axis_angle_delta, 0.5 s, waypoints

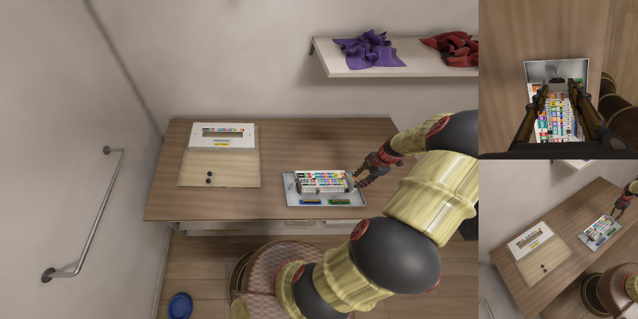R 502 -355 941, 0 0 -100, -100 -8 0, 44. Base. Camera 47 192 1760, 54 5 -84, 8 -100 0

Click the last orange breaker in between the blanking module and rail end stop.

position: 0.1 0.2 0.0; rotation: 0.90 0.38 -0.21 0.1; gripper: 3.3
base: 0.0 0.0 0.0
